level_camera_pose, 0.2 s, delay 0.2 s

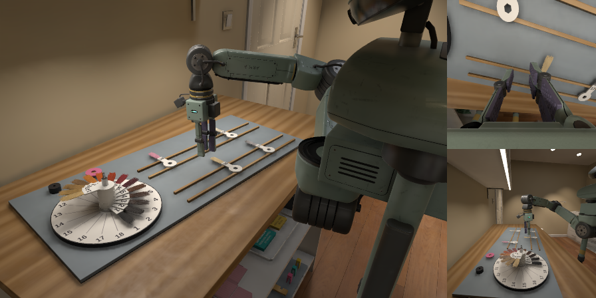R -39 426 849, 6 100 -3, 45 0 89, 30. Base. Camera 518, 1 45 89, 100 -3 0
R490607462506600497545500589030 B500500500

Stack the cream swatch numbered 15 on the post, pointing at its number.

R502612473506600495565500576030
